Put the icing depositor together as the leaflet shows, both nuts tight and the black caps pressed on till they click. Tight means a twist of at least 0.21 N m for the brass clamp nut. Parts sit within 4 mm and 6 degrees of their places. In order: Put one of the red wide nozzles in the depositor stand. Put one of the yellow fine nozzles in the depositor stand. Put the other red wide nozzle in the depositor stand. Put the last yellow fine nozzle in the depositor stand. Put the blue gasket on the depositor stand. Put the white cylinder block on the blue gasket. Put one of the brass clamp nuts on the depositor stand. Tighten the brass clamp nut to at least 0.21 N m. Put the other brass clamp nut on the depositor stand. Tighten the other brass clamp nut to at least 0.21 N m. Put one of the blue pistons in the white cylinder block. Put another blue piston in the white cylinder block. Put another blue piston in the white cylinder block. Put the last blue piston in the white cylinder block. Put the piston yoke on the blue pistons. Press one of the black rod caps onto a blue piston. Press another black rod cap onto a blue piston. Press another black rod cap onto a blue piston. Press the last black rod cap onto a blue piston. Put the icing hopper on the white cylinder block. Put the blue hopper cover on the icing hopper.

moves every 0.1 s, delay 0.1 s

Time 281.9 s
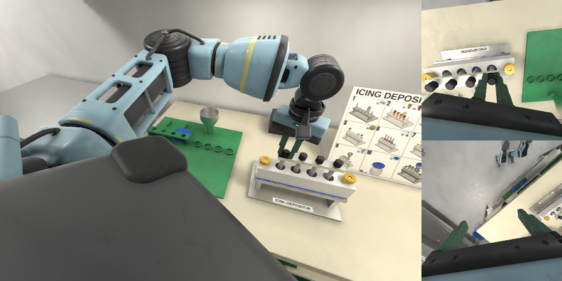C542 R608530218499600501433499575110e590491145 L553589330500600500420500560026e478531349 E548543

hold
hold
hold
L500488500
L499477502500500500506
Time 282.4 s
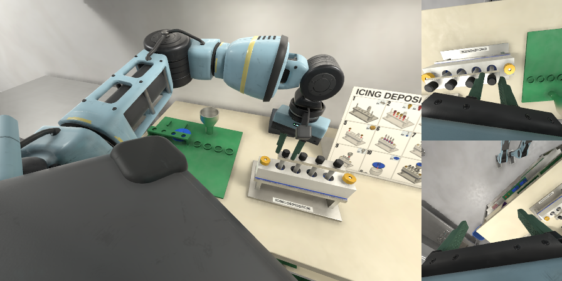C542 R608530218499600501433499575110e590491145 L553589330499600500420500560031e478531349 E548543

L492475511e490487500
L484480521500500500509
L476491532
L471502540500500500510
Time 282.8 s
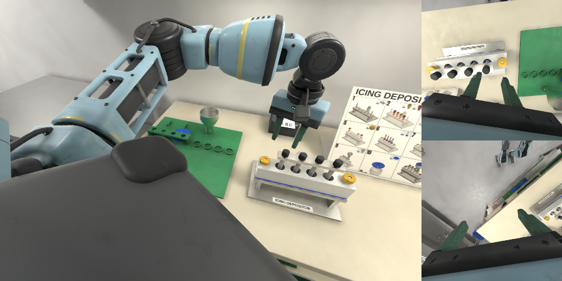C542 R608530218499600501433499575110e590491145 L549580335500600500420500560046e473527349 E548543

L469509543
L469511543500499500510e467508505
L469512542e470506503
L469511542500500500509
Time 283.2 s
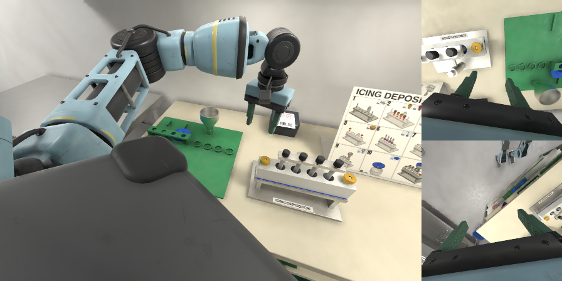C543 R608530218499600501433499575110e591491145 L536582353500600500420500560066e459531352 E548543

L469513541
L470512542501500500510
L469513542
L470512541500499500510e484505499
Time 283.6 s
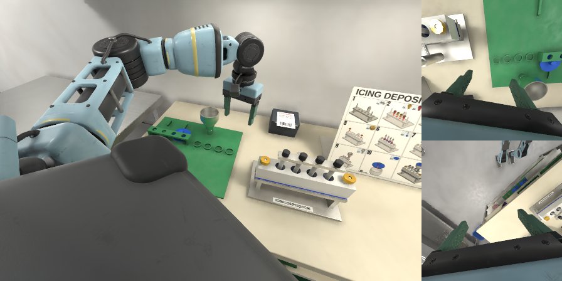C542 R608530219499600501433499575110e591491145 L522588372500600500420500560085e447535353 E548543

L470512541
L470512541501500500508
L471513539
L474510536501500500503
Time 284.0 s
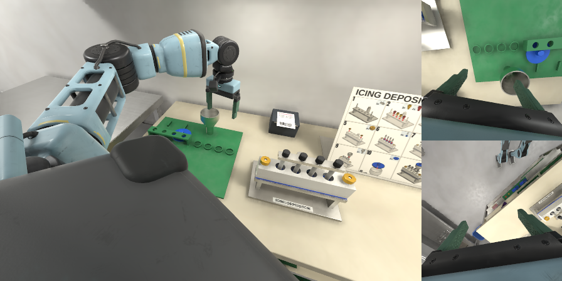C542 R608530219499600501433499575110e591491145 L509594390500600499420500560103e441539353 E548543

L481508527
L487505518
L493502509
hold
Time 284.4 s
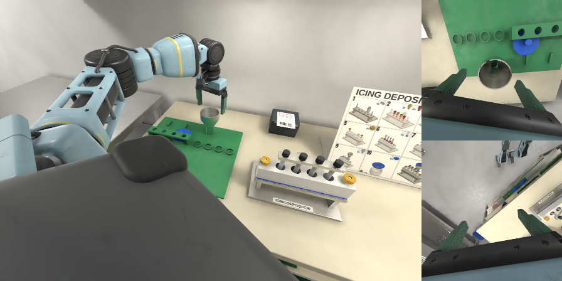C542 R608530219499600501433499575110e591491145 L500597403500600500420500560106e440541353 E548543

L500500500
hold
L500502500
L500508501
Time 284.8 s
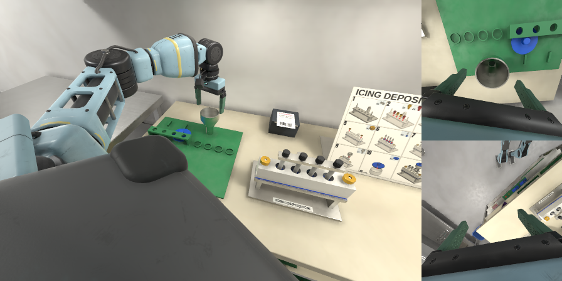C542 R608530219499600501433499575110e591491145 L499597404500600500420500560106e440541353 E548543

L500515501e502502501
L500519501e502503501
L500519500
L500517500
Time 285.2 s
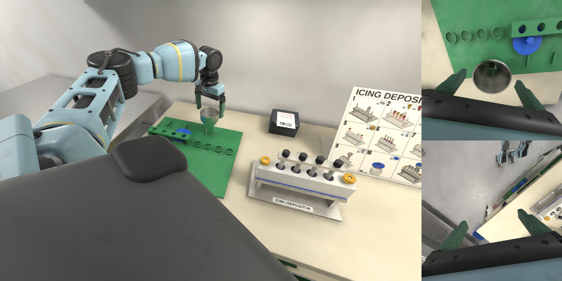C542 R608530219499600501433499575110e591491145 L499604404500600500420500560106e441542353 E548543

L500515500
L500509500
L500503500
hold
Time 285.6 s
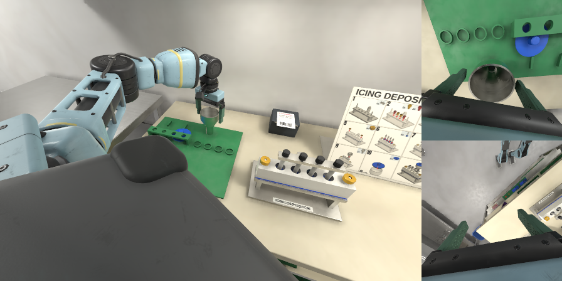C542 R608530219499600501433499575110e591491145 L499609404500600500420500560106e441544353 E548543

L500499500500499500464
hold
hold
hold
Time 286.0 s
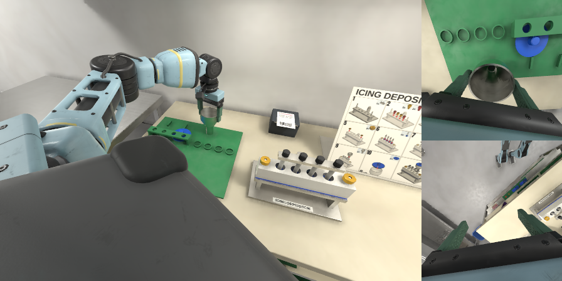C542 R608530219499600501433499575110e591491145 L499609404500600500419500559083e441544353 E548543

hold
hold
L500489500
L500477499
L503468498
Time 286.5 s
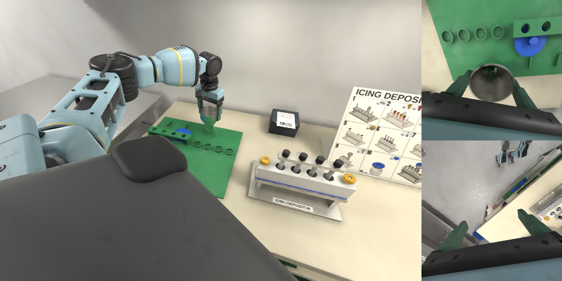C543 R608530219499600501433499575110e591491145 L499606404500600500419500559083e441544353 E548543

L507465494
L520470484e509486501
L533478474e514487501
L539483469500501501500e519490501
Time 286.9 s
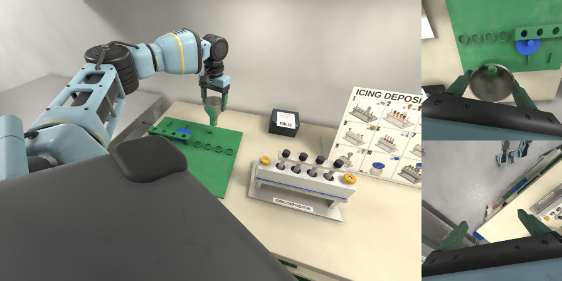C542 R608530218499600500433499575110e591491145 L508591397500600500419500559083e443537353 E548543

L541485468e523492501
L541487467e524492500
L541489467e526492499
L541488468e528492498
